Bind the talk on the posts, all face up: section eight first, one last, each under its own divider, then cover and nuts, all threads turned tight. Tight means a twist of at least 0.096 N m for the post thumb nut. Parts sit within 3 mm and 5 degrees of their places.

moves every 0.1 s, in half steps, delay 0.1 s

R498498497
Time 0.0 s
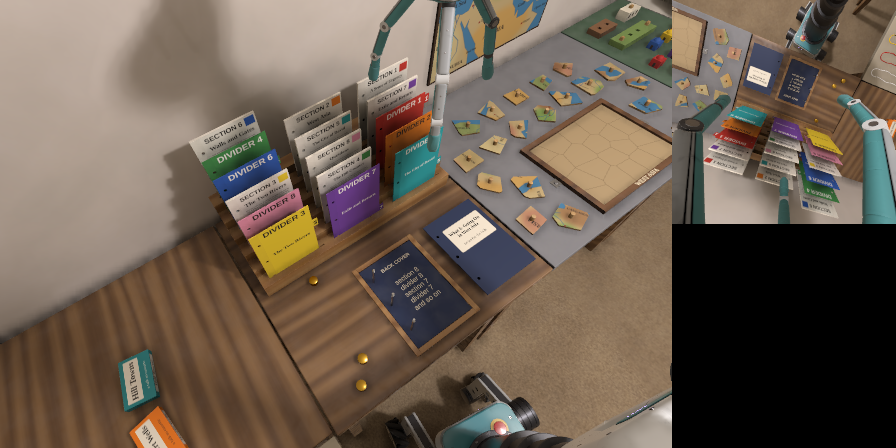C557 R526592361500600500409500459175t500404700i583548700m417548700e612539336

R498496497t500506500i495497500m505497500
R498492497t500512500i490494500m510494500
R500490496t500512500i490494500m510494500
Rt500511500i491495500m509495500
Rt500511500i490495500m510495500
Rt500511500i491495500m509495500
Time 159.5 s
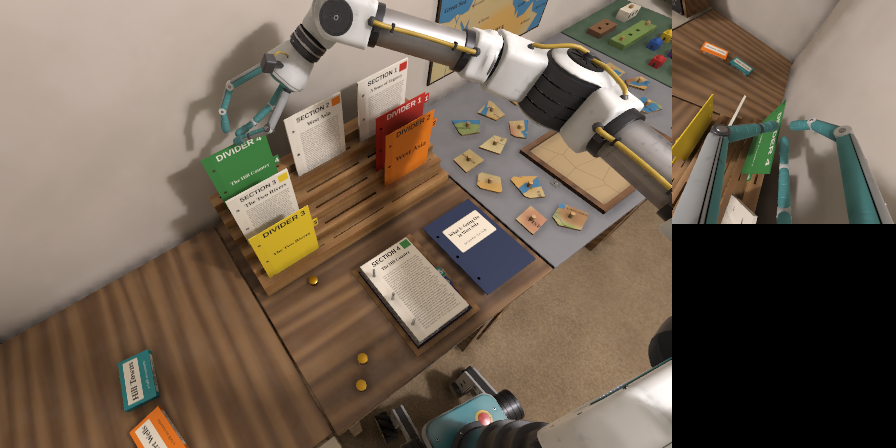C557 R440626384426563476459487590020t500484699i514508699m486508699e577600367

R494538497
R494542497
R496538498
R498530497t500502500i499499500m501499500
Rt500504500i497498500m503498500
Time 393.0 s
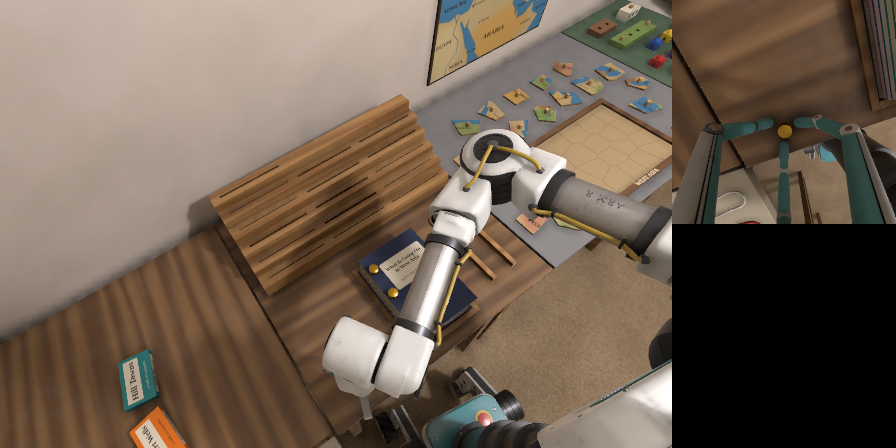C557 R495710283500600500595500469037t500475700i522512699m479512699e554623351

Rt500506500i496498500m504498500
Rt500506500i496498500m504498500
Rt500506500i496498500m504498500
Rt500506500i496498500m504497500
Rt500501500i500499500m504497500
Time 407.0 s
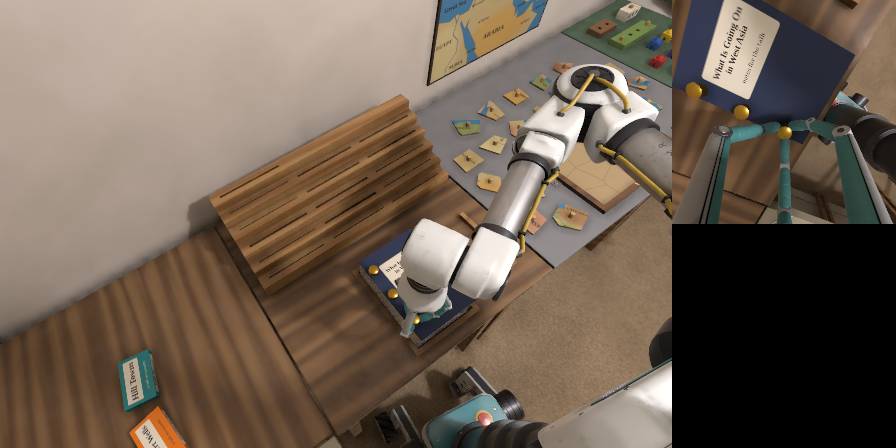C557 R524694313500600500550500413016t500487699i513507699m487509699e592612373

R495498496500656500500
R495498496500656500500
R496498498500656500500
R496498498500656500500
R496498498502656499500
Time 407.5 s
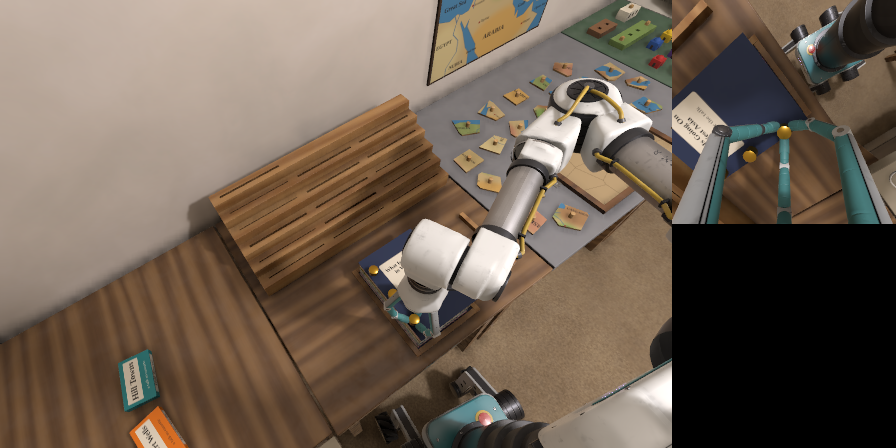C557 R524694312500600499435500424016t500486699i513506699m487508698e593618372

R496498498502654499500
R495498499502654499500
R495498499501656502500e510526497
R497498499501656502500
R497498499501656502500
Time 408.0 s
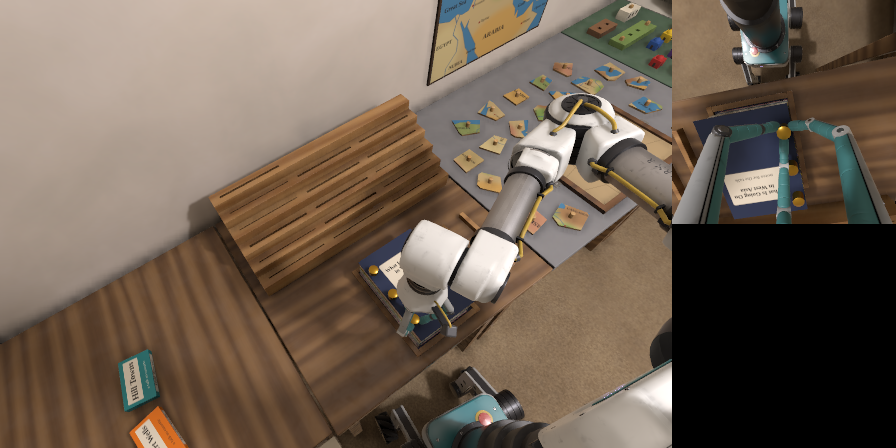C557 R524694312501600500403501524016t500486699i512506699m487507698e593625371

R497498499500656500500
R497498499500656500500
R497498499500654500500
R497498499502648499500
R499498498502632499500
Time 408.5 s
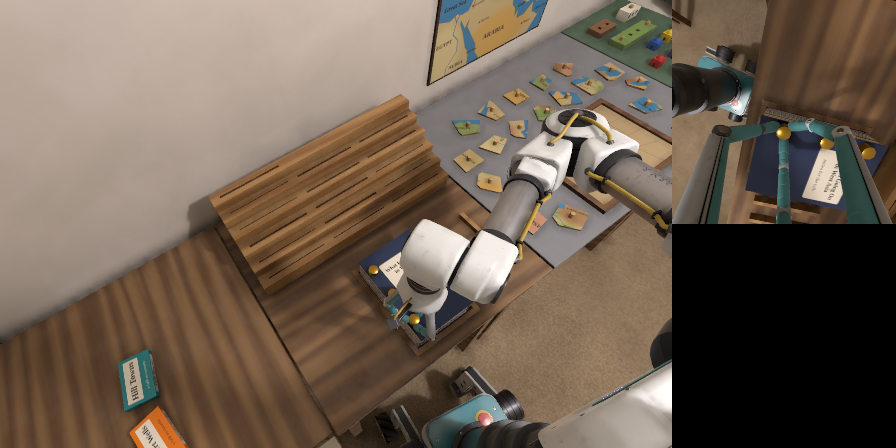C557 R524694312500600499479501598016t500486699i512506699m486507699e594632370

R499498498500590500500
R499498498500548500500t501511497i488493495m512491496
hold
hold
Ri488492495
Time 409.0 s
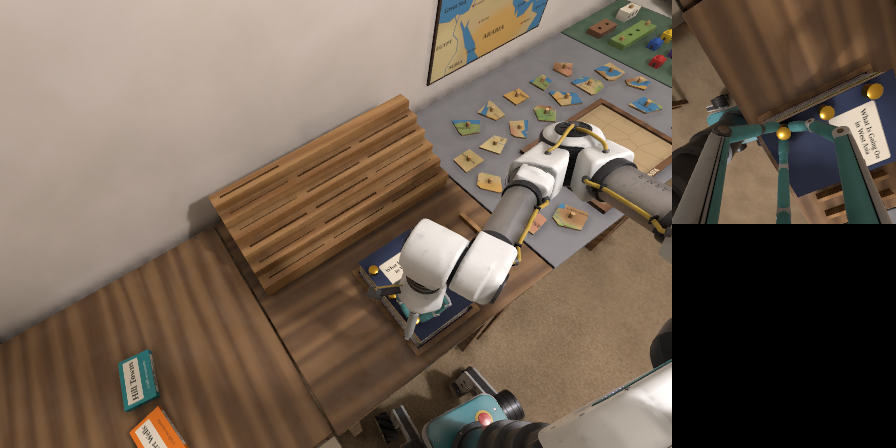C557 R523694312500600499539500592016t500486699i512507699m486507699e594636368

hold
Rt500505499i494496498m506496498
Rt500499500i500501500m499500500
Ri501501500m499501500
Rt500499500i501501500m499501500
Rt500498500i502501500m498501500
Rt500497500i502501500m498501500
Ri502501500
Rt500498500i502501500
R499498498500470500500i502501500e503486505
R499498498500422500500t500499500
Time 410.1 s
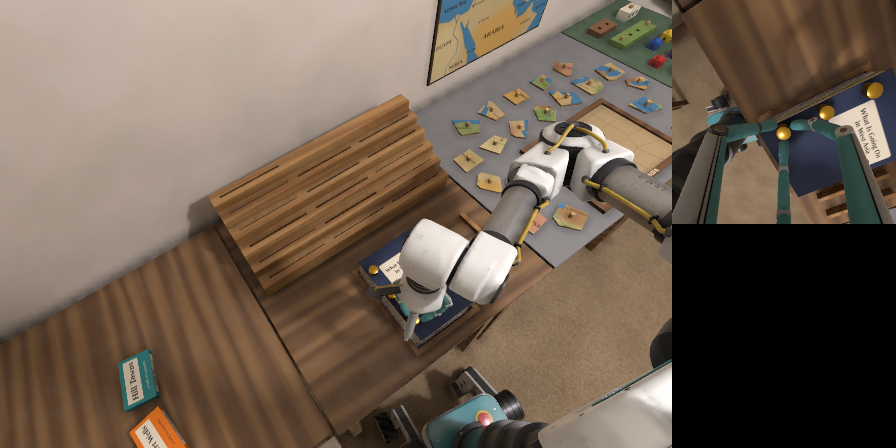C557 R523694312500600500539500592025t500481699i515509699m482510699e594636368

R499496498501380502500
R501498497500356500500i501500500
R501498497500350500500
R499498498500348500500
R498498497500346500500
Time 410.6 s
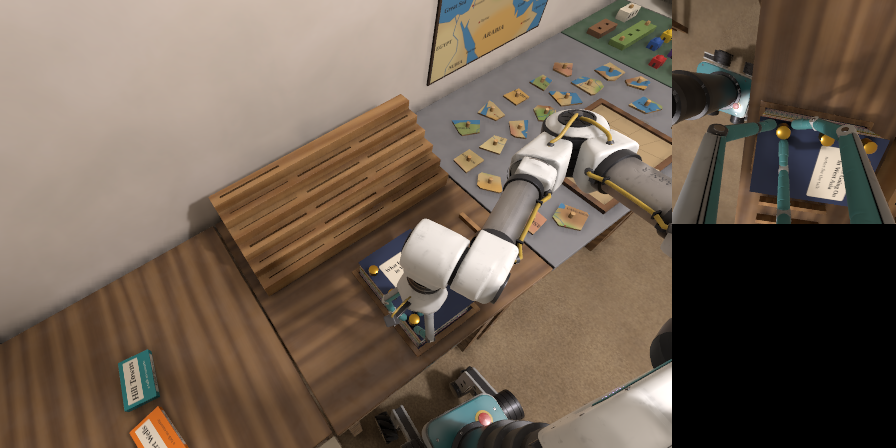C557 R524693312500600500474500597028t500480699i517510699m482510699e594631370

R498498497500346500500e501462509
R498498497500346500500
R499498498500346500500
R499498498500348500500
R499498498500348500500
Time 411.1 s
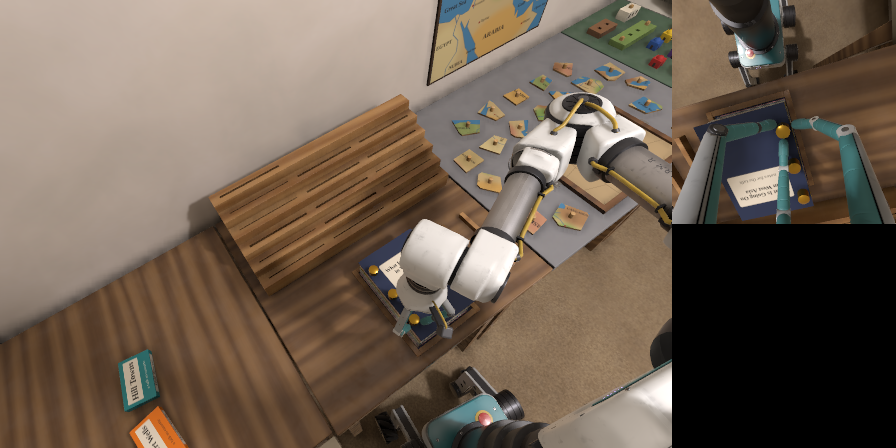C557 R523693312500600500401500510028t500480699i518510699m482510699e593623371

R499498498500348500500
R499498498500346500500
R501498497500346500500
R500500496500346500500
R498498497500346500500
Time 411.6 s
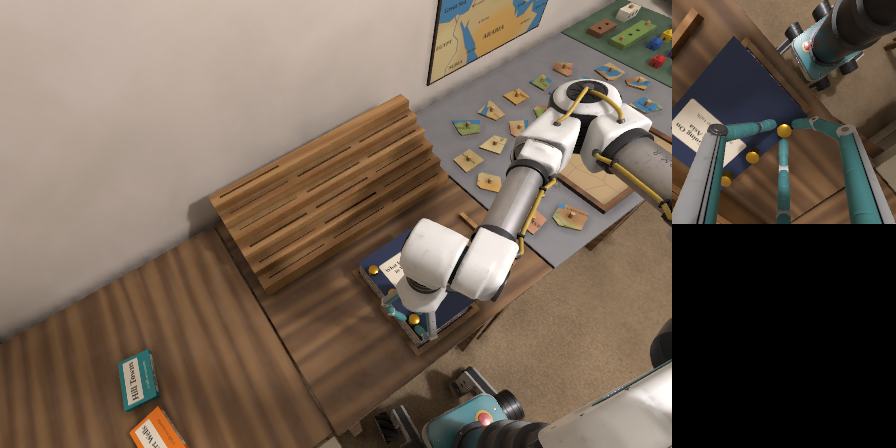C557 R524693313500600500446500416028t500480699i518510699m482510699e593618372

R498498497500346500500e500468504
R499498498501346502500
R499498498501346502500
R501498497500348500500
R499498498502348499500
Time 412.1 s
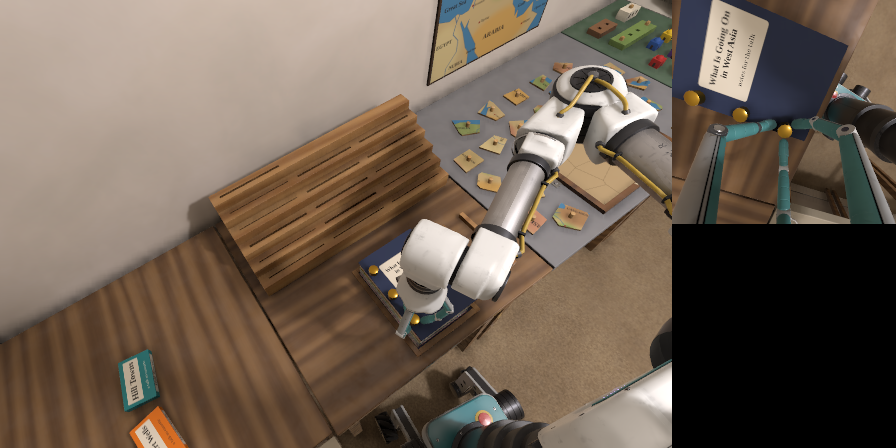C557 R523693312500600500551500414028t500480699i518510699m482510699e592612373

R499498498500348500500
R499498498500346500500
R499498498500346500500
R499500498500346500500m501500500
R499500498500378500500t500505500i496498500m504498500
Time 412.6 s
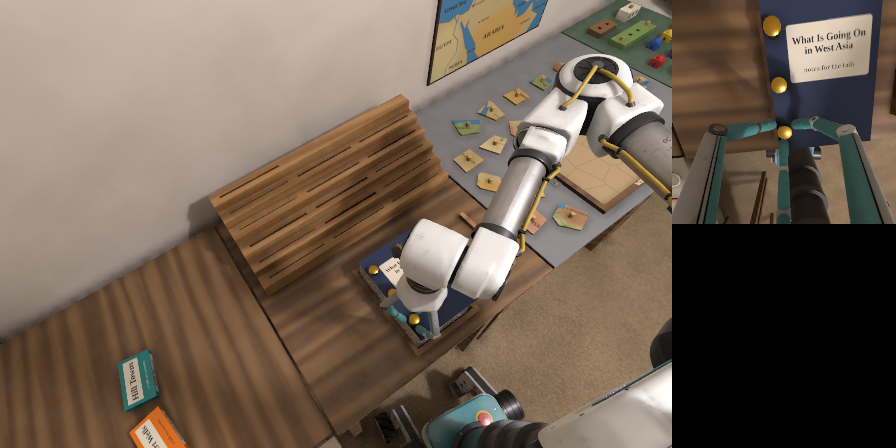C557 R524693312500600500600500506028t500480699i518510699m482510699e591607373

R499498498500424500500
Rt500505500m504498500
Rt500505500i496498500m500501500
Rt500501500
Rt500501499i500499500m502500499
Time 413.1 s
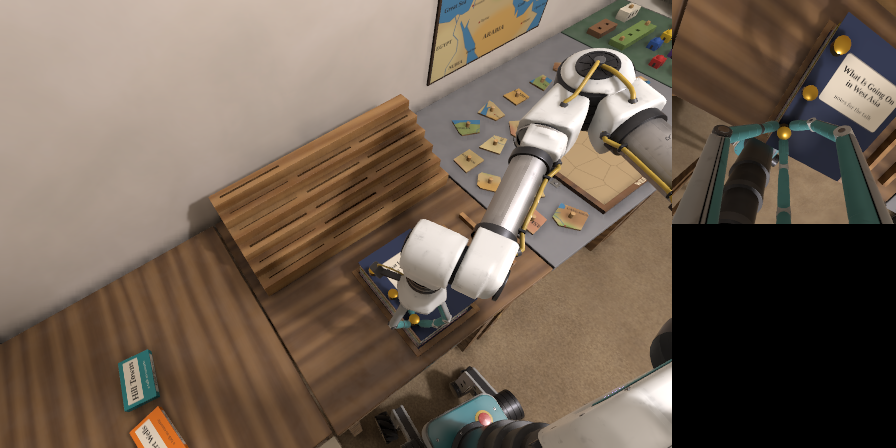C557 R523693312500600500582500558020t500485700i514508699m484508700e591605372

Rt500508497i493495497m510494497
Rt500513495i487492494m516491494
R501500497500532500500t500513496i486492495
R499500498500580500500
R499500498500622500500i486492495m514491495e505514501
R499500498500644500500i485492494m514490495
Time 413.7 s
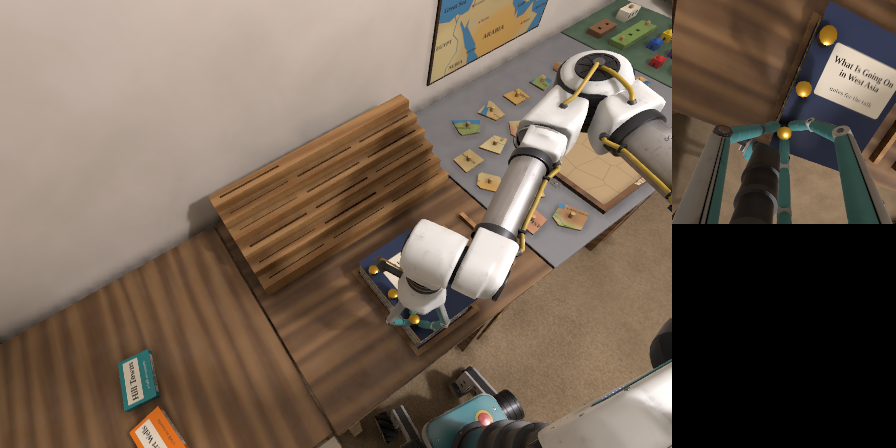C557 R523694312500600500593500536016t500487699i513507699m487509699e591606373

R499500498500652500500t500512496i484492494
R500500496500654500500t500513496m515489494
R500500496502656499500t500514495i481490492m517488493
R500500496502656499500t500516494i479489491m518486492
R498500497500656500500m518486492
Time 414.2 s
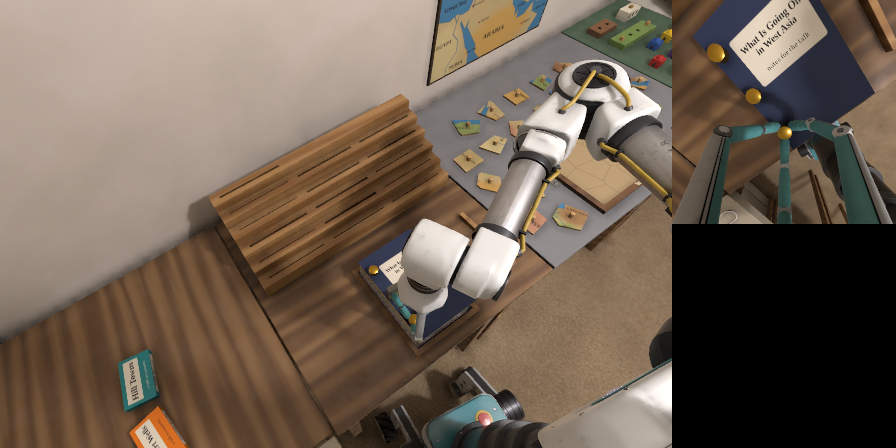C557 R524694313500600500582500443016t500487699i513507699m487509699e592610373

R498500497500656500500
R498500497500656500500i479490491
R497500495500654500500
R495500496500654500500
R495500496500656500500
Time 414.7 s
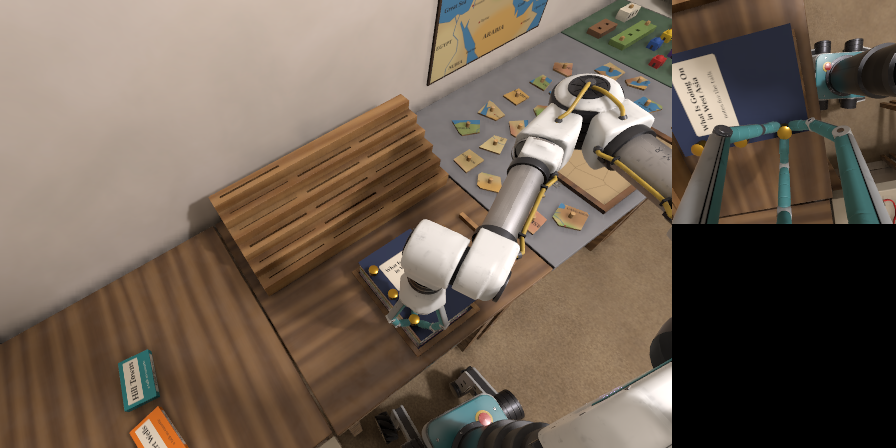C557 R524694313500600500474500404016t500487699i513506699m487508699e592616372

R495500496500656500500
R496498498500656500500e508524498
R496500498500656500500
R495500499500656500500
R495500499500656500500
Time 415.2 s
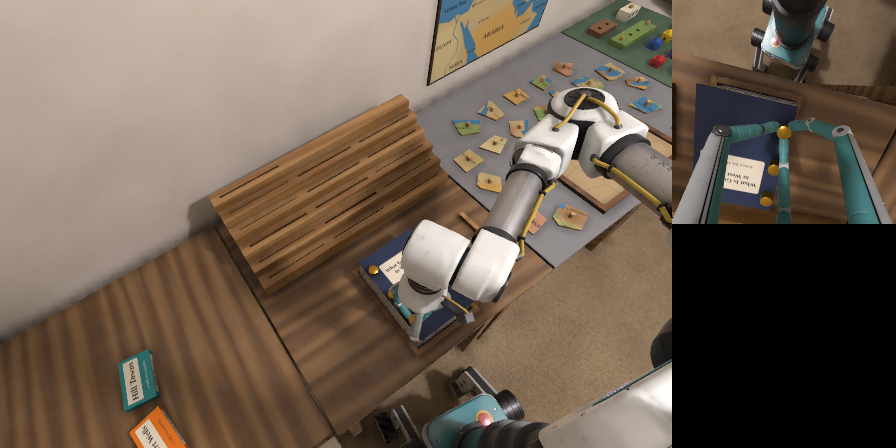C557 R524694312500600500402500481016t500486699i512506699m487507699e593622372

R496500500500654500500
R497500499502654499500
R497500499502656499500
R497500499502656499500
R497500499501656502500
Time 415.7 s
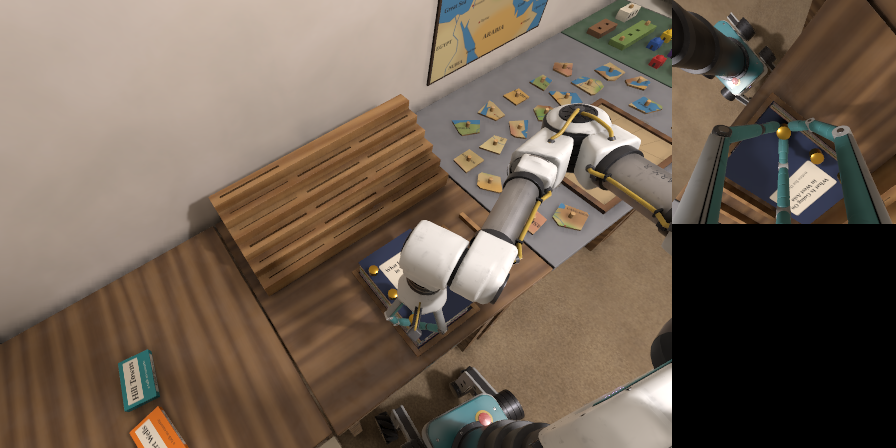C557 R524694312500600500431501573016t500486699i512506698m486507699e593629370

R497500499501652502500
R499500498501646502500e509530492
R499500498500614500500
R499500498500568500500i481488492
hold
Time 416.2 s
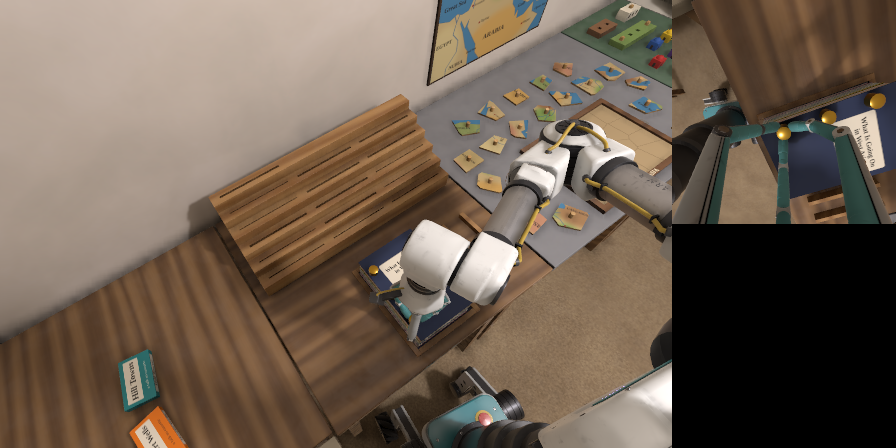C557 R523694312500600500534500594016t500486699i511507698m486507699e594636369

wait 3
Rt500511497i487492495m514491495
Rt500503499i496498499m504497499
Rt500499500i501500500m499500500
Rt500499500i501501500m499501500
Rt500499500i501501500m499501500
Rt500498500i502501500m498501500
R499498498t500497500
Ri502501500
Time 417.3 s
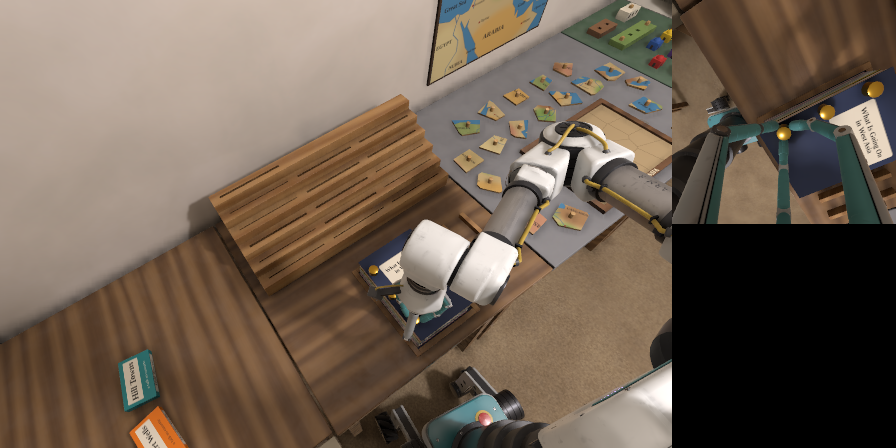C557 R523694312500600500540500591023t500483699i515508699m483509699e595636368

R499498498502490499500t500498500i502501500
R499496498502446499500i502501500m500501500
R499496498502400499500t500499500
R499496498500366500500
R501498497500352500500
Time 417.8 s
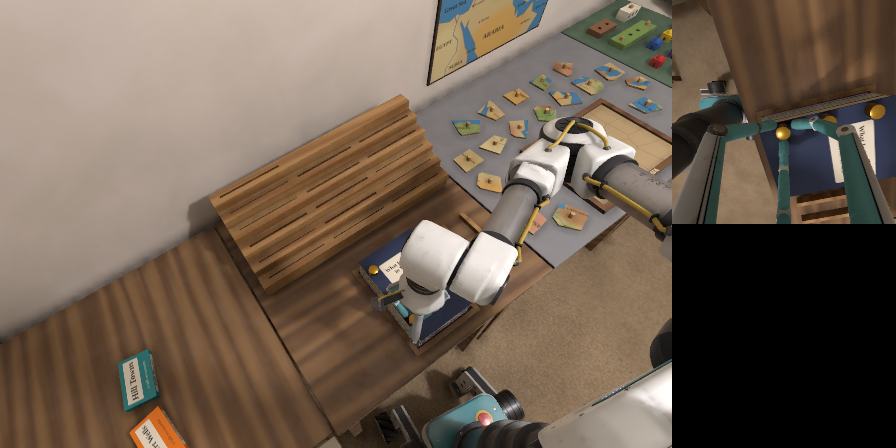C557 R523694313500600500507500600027t500480699i517509699m482510700e594634369

R501498497500348500500
R500498496500346500500
R498498497500346500500
R499498498500346500500
R499500498500346500500
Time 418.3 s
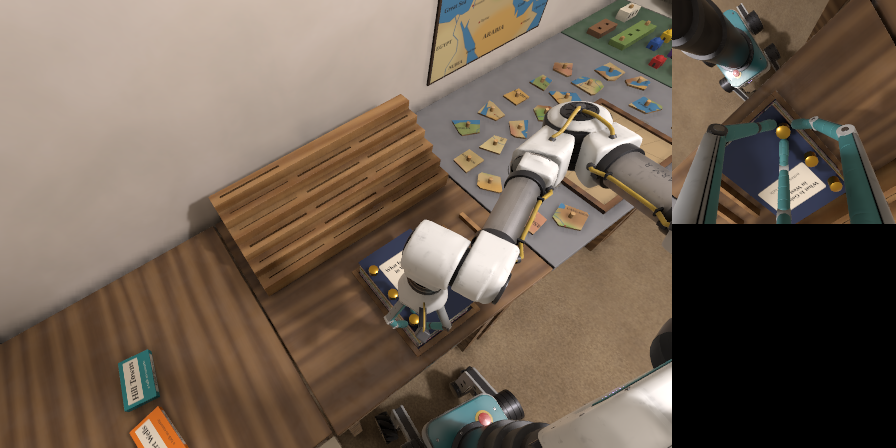C557 R523694312499600500415500553027t500480699i517510699m482510700e594628371

R499500498502346499500
R498498497502346499500
R498498497502346499500
R499498498500346500500
R499498498500346500500e500464504
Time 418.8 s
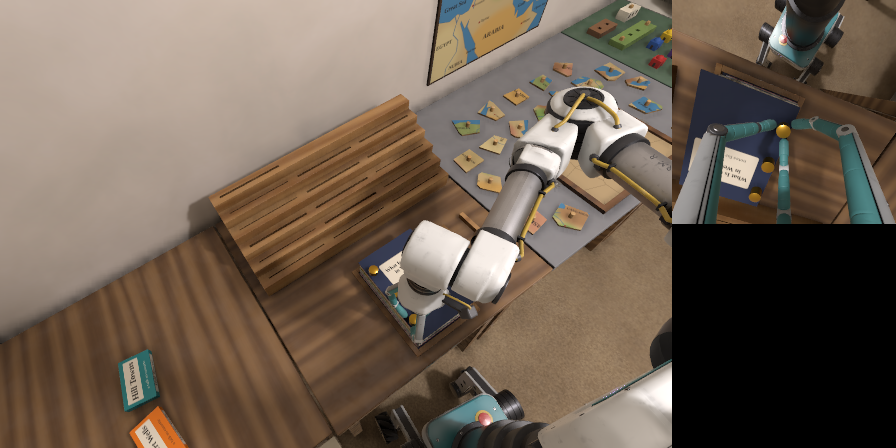C557 R523694312500600500415500447027t500480699i517510699m482510700e593621372

R499498498500346500500i500501500
R499498498502346499500
R499498498502346499500
R501500497502346499500
R499498498500348500500
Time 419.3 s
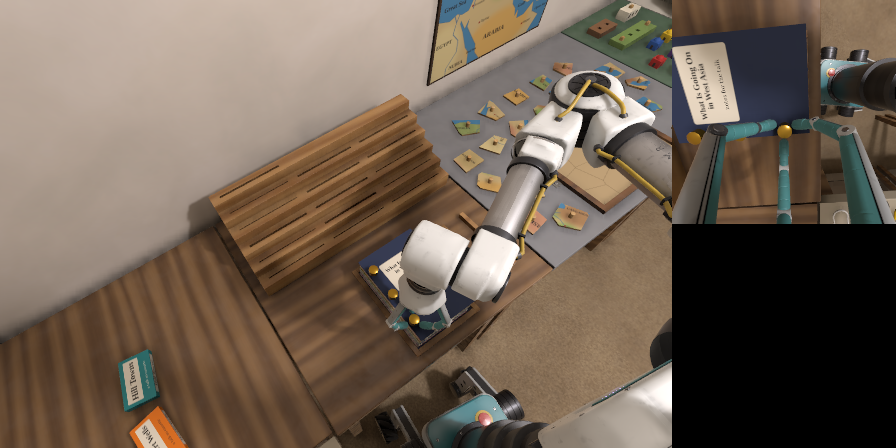C557 R524694313500600500509500400027t500480699i517510699m482510700e592615372

R500498496500348500500
R499498498500346500500
R499498498500346500500
R499498498500346500500
R499498498500346500500
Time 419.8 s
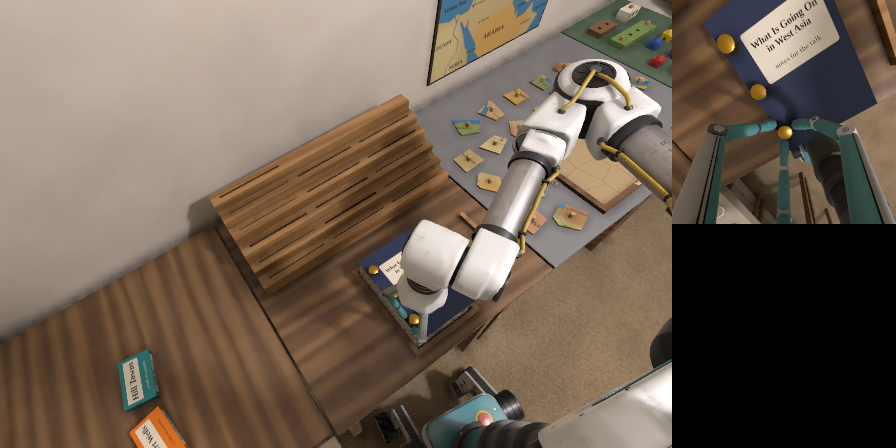C557 R523694312500600500593500463027t500480699i517510699m482510700e591609373

R501498497500346500500
R501500497502358499500t500502500i498499500m503498500
R498498497500400500500t500504500i497498500m504498500
R498498497500446500500m504498500
Rt500504501i497498501m505497500
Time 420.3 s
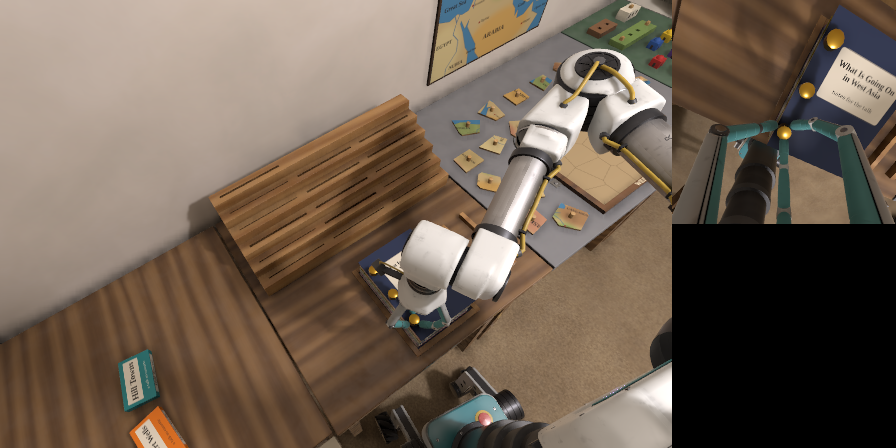C557 R524694312500600500584500554022t500483699i515509699m485509700e591605372

Rt500504501i497498501m501500500
Rt500505500i496497500m500500499
Rt500505498i494497498m508496497
Rt500510495i488493494m516491494
R499500498500512500500t500511495i485491493m518490493
R499500498500556500500i486492494m517490494
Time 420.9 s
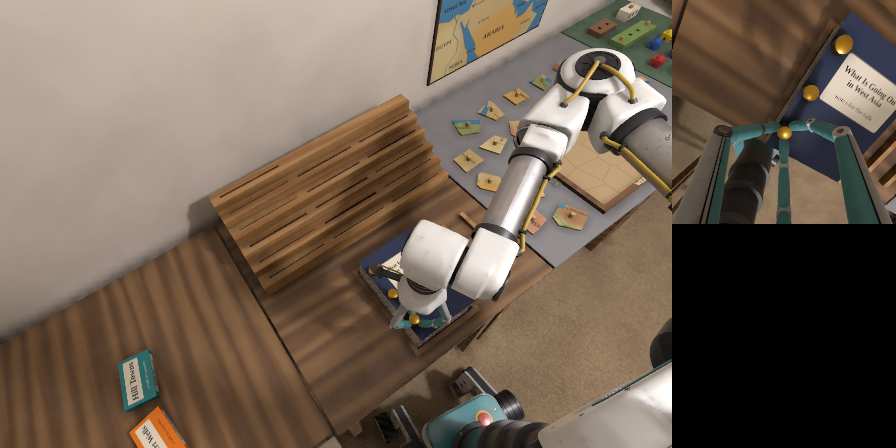C557 R524694312500600500582500558017t500486699i513508699m486508699e591605372

R499500498500602500500
R499500498500636500500m516490494
R499500498502650499500e505518501
R499500498502654499500
R499500498502656499500t500512496i483492493m517489493
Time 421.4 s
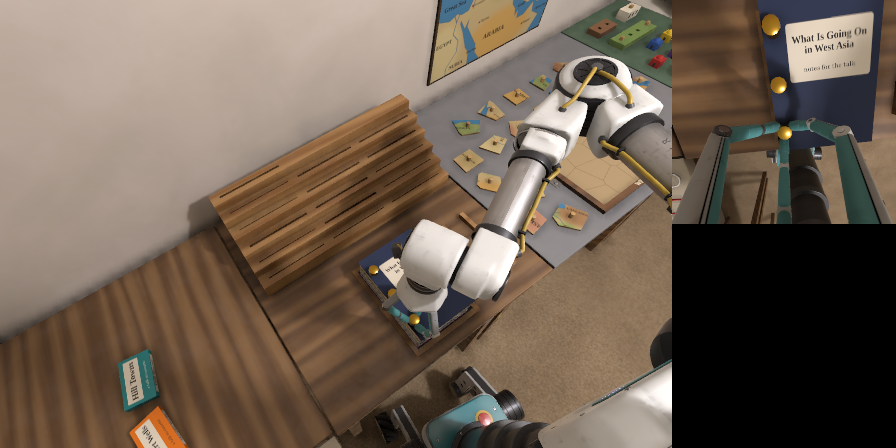C557 R524694312500600500599500483016t500487699i513507699m487508699e591608373

R498500497500656500500t500514495i481491492m519488492
R499500498500656500500t500515495i478490491m521486491
R498500497500654500500
R498500497500654500500
R498500497500654500500
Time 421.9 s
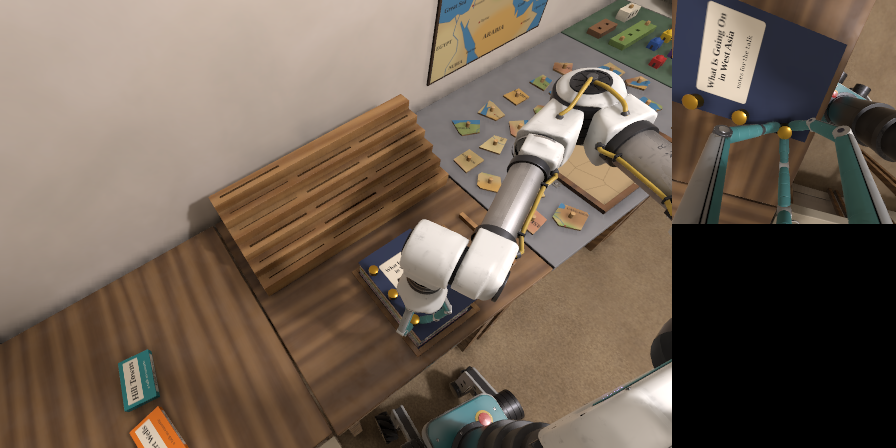C557 R524694313500600500529500404016t500487699i513507699m487507699e592613373

R498498497500656500500
R498500497500656500500e506524499
R498500497500656500500
R496500498500656500500
R496500498500656500500
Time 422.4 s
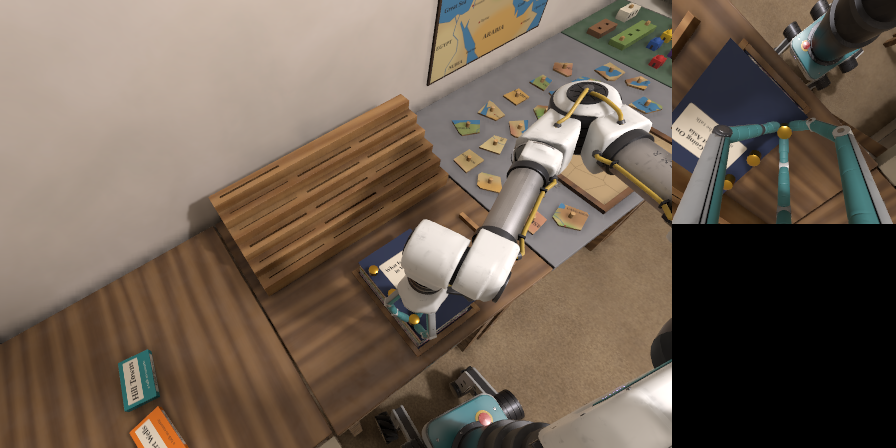C557 R524694313500600500427500432016t500487699i513507699m487507699e593619372

R496500498500656500500
R496500498500654500500
R496500498500654500500
R496500498500656500500
R496500498500656500500t500516494m520488491
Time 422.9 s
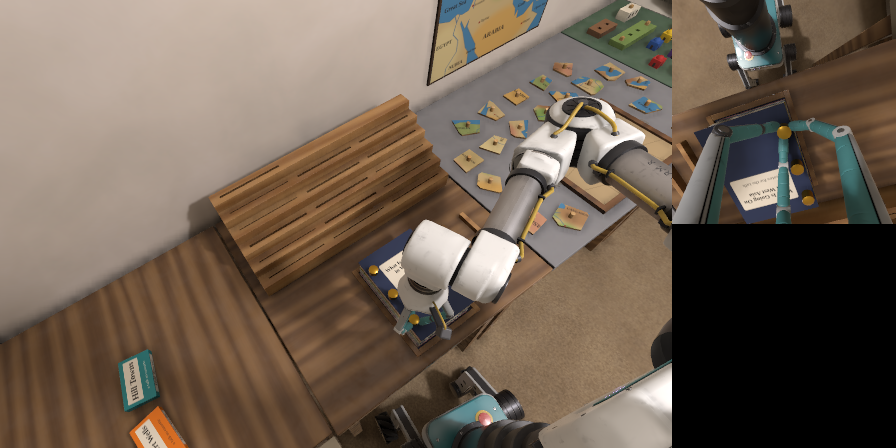C557 R524694312500600500407500536016t500486699i513507699m487506699e594626371

R496500498500656500500e505532493
R496500498500656500500
R497500499502654499500
R497500499500648500500i480490492m522489492
R497500499500632500500
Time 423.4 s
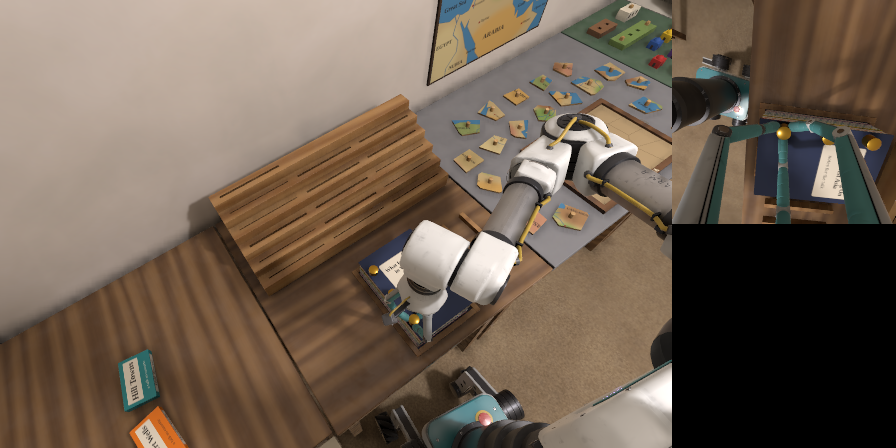C557 R524694312500600500480500598016t500486699i512508699m486506699e594633369

R497500499500590500500
R499500498502548499500
hold
hold
hold
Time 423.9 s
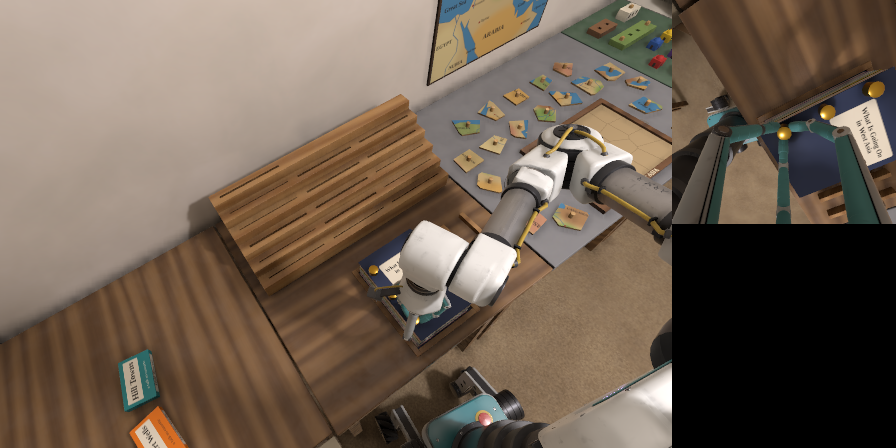C557 R524694312500600500540500591016t500487698i512508699m486507700e594638368

Rt500515495i481489492m521489491
Rt500507498i491495497m510495497
Rt500499500i500500501m500500501
Ri501501500m499501500
Rt500499500i501501500m499501500
Rt500499499i502501499m499501499
Rt500497500i502501500m498501500
R499498498i502501500m498501500
Rm498501500
R499498498500470500500i501501500m499501500
R499496498500422500500t500499500i502500500
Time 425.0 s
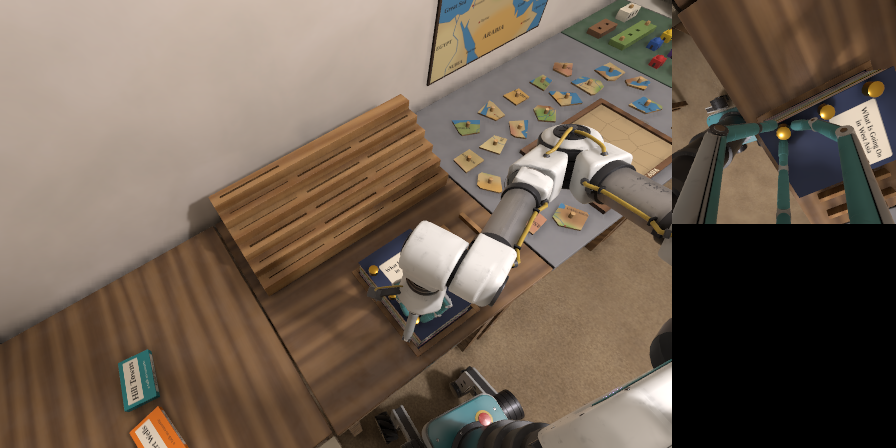C557 R524694313500600500540500592025t500482699i515510699m482509700e594638368

R499496498500380500500
R498496497500358500500t500499501
R500498496500352500500t500499501e503460512
R498498497500350500500
R501498497500348500500
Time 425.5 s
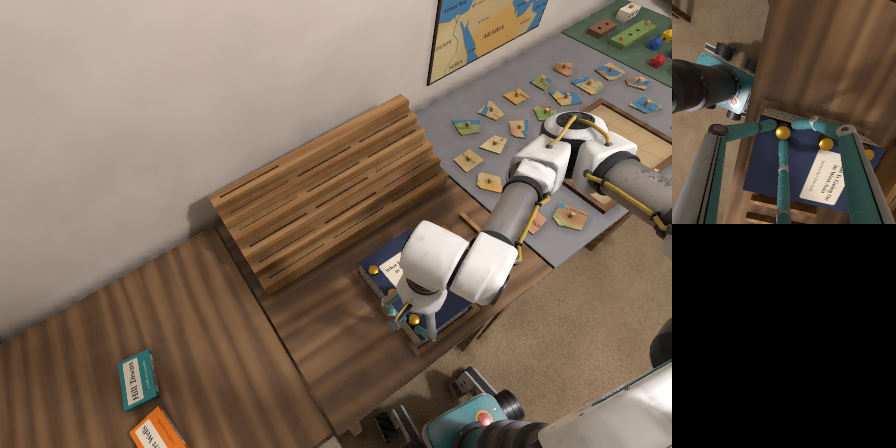C557 R523694312500600500456500590028t500480700i517510699m482510700e594632369

R499498498500348500500
R499498498500348500500
R499500498499348498500
R499500498500348500500
R498500497500348500500
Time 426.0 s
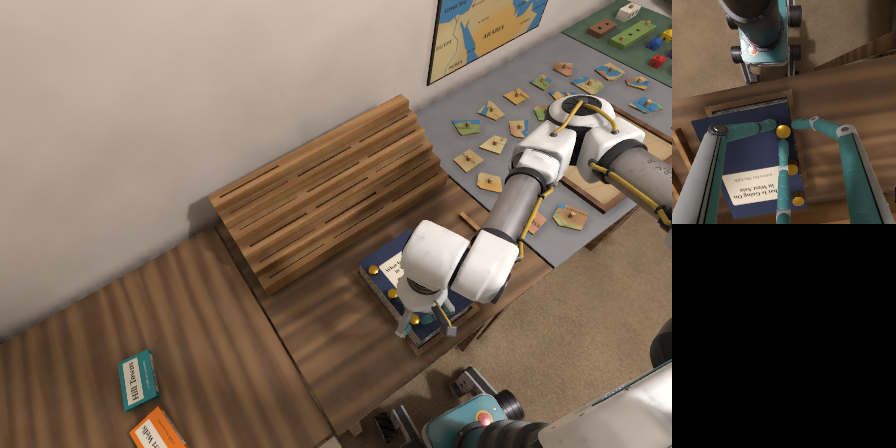C557 R524694313500600500401500513028t500480700i517510699m482510700e594625371

R501498497500348500500
R498496497502348499500
R499498498502348499500
R498498497500348500500t500501500m501500500e498464504
R499498498500378500500t500506500i496498501m505498500
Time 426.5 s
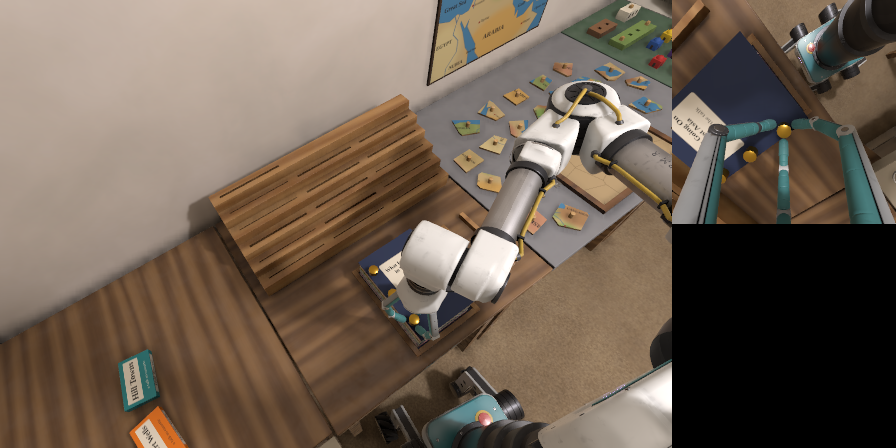C557 R523694312500600500443500418028t500480700i517510699m482510700e593619372

R499498498500424500500
Rt500506500i496498500m505497500
Rt500501500i500499500m505497500
Rt500503499i497498499m502499499
Rt500509497i489493496m509495496
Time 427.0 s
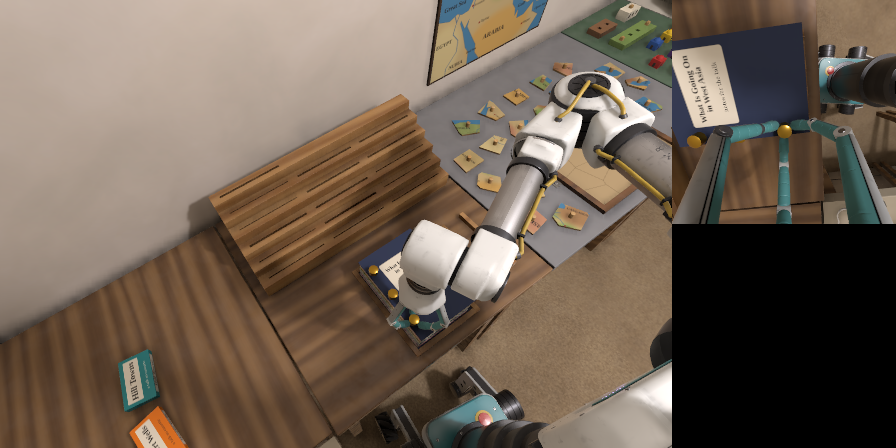C557 R523694313500600500494500400018t500485700i514509700m488507699e592615372

Rt500514495i483489493m515492493
hold
R501498497500532500500
R501500497500578500500i485488494
R501500497500622500500
R500500496500644500500
R500500496500652500500
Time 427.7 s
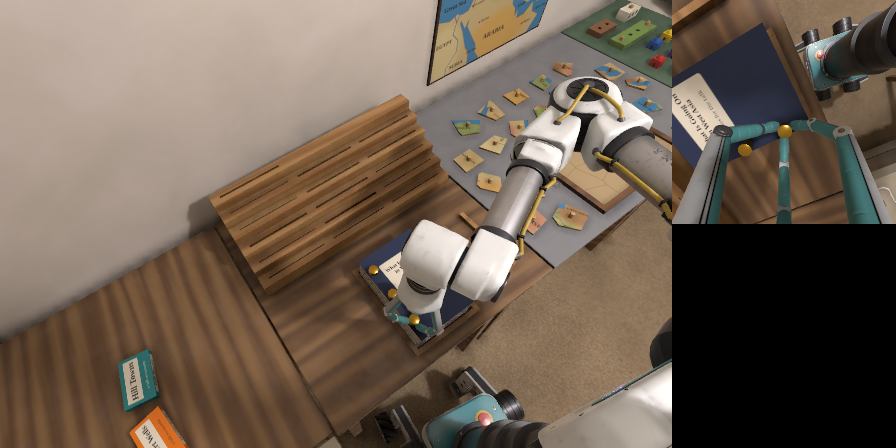C557 R523694313500600500451500413016t500486699i514508700m489507699e593617372

R500500496500654500500t500514495i482489493m515491494
R500500496500656500500t500516494i480488491m517490493
R500500496500656500500t500518493i478487490m519489492
R497500495500634500500i478486491
R497498495500598500500i479486491m520490492
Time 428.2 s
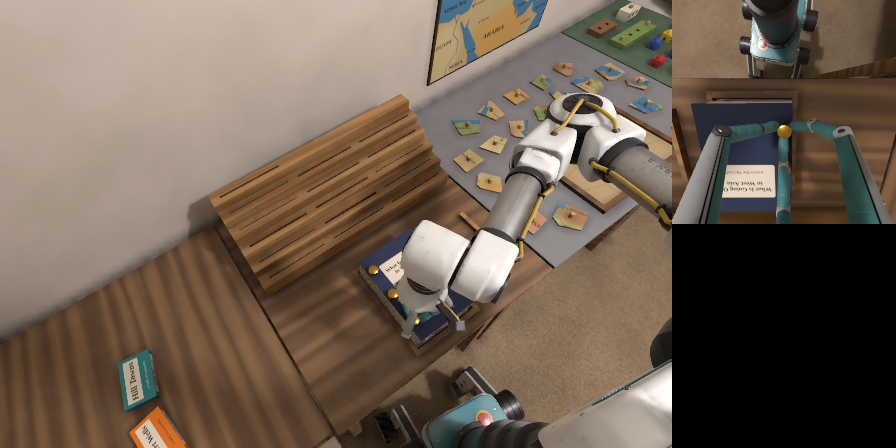C557 R524694313500600500400500505016t500486699i513509699m488506699e594624371

R497498495500566500500
R495498496500550500500e503506501
R495500496500544500500
R495498496500542500500t500517494i478489491m518487492
R495498496500542500500
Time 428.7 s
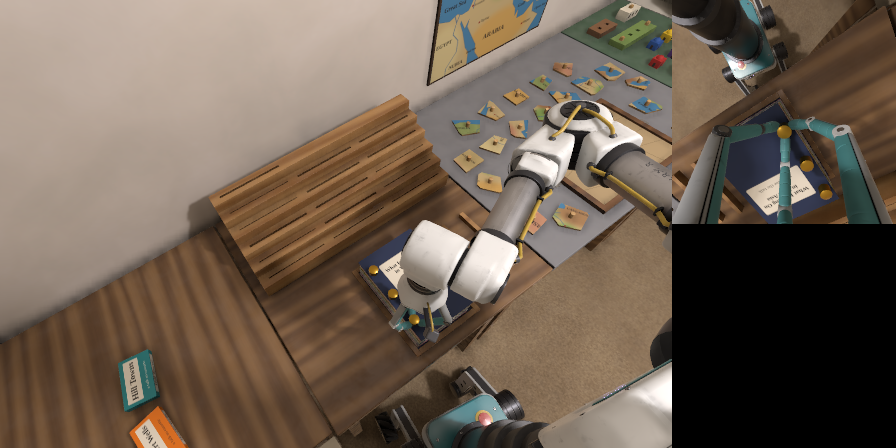C557 R524694313500600500413500550016t500486699i514505699m490509699e594627371

R495498496501542502500i477492491m517484492
R495498496501542502500
R496498498501542502500i476494492m516482492
R496498498500536500500
R496498498500528500500i476495492m516481491
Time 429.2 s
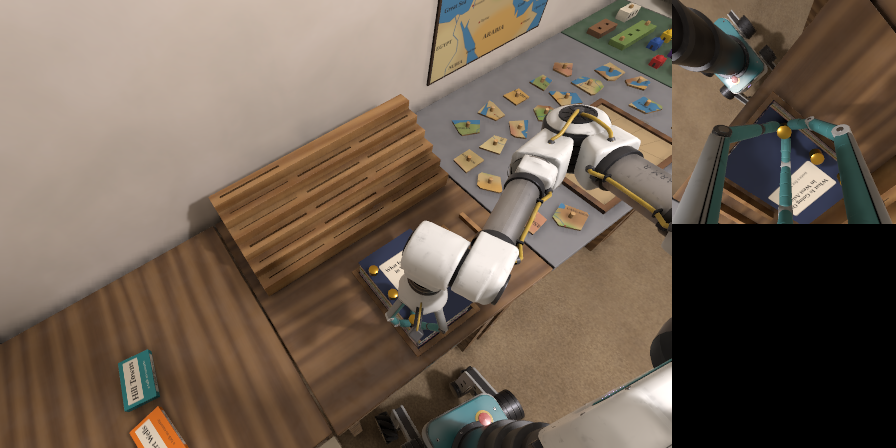C557 R524694312500600500432500573016t500486699i514505699m490509699e594629370

R496498498500520500500i476496491m515480491
R496498498500516500500
R499498498500496500500i475497491m515479491
hold
Ri475498491m514478491
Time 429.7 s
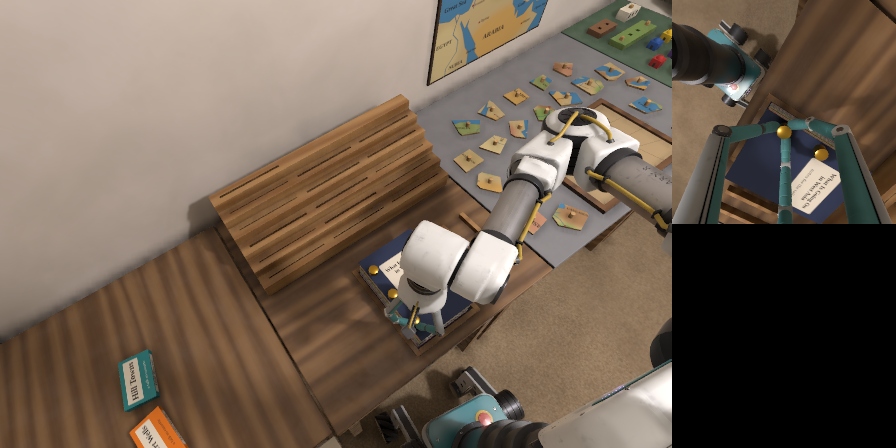C557 R524694312500600500439500579016t500486699i514505699m490509699e594630370

hold
Ri475498491m514477491
R499498498500498500500
R499498498500492500500
R499498498500488500500
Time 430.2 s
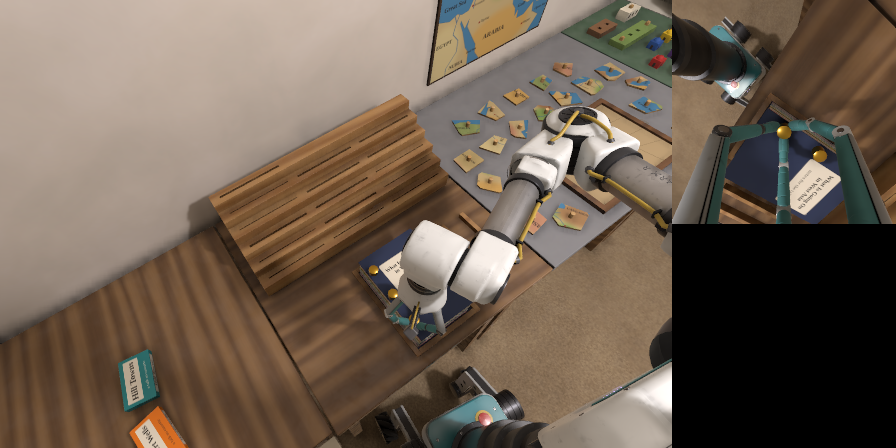C557 R524694312500600500436500577016t500486699i513507699m487506699e594630370

R499498498500484500500
R499498498502486499500t500510497i487497496m510489495
Rt500501500i499499500m501499500
Rt500499500i501499500m500501500
R499500498500500500500t500499500i502500500m499501500
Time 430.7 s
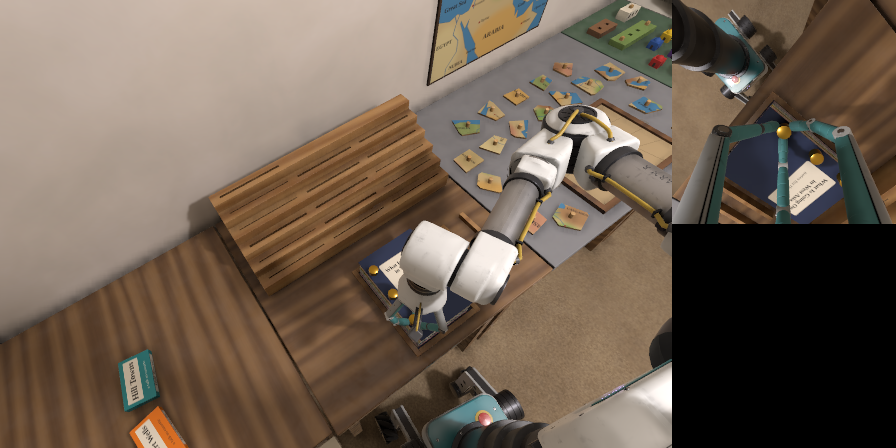C557 R524694312500600500430500571018t500485699i513508700m486507700e594629370

Rt500499500i501501500m498501500
Rt500498500i502501500m498501500
Rt500494500i504503500m495503500
Rm496503500
Rt500497500
hold
